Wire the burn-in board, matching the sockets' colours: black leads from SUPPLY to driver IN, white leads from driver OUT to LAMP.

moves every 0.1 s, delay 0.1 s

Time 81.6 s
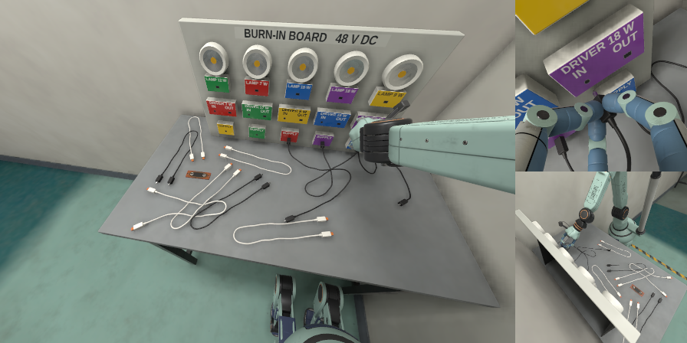C554 R584593356537558573536563431005t500494643i513503645m489502645e555507239 E510554

R501498507493499501500t500516489i470487477m530488478
R501498508495499501500
R501498507499499501500t500515490i469488477
R501498506
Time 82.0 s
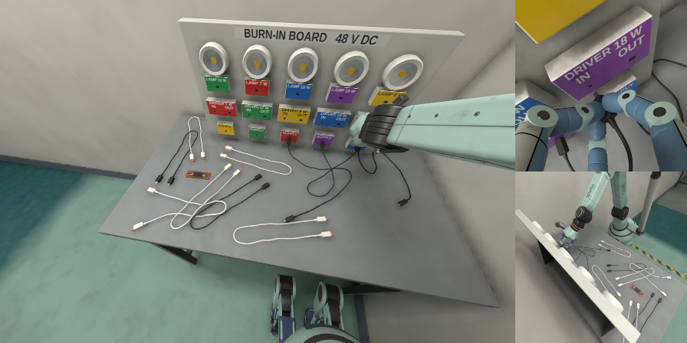C554 R584593359535563569536559428003t500495642i513502645m489501644e555508241 E510554

R500500505
R500500505
R501500505
R501500504
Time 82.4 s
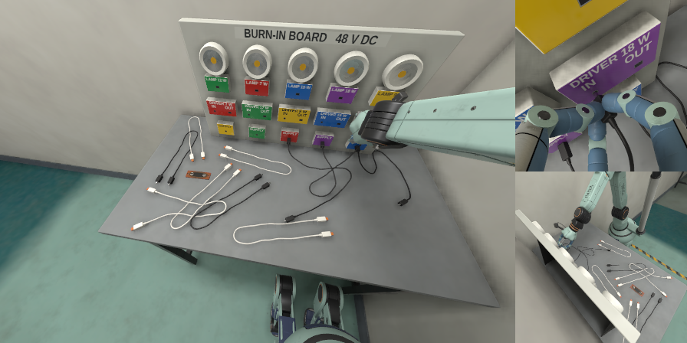C554 R584593361535563569536559428003t500495642i513502645m489501644e555508243 E510554

R501500504
R501502506
R502503507
R503503509
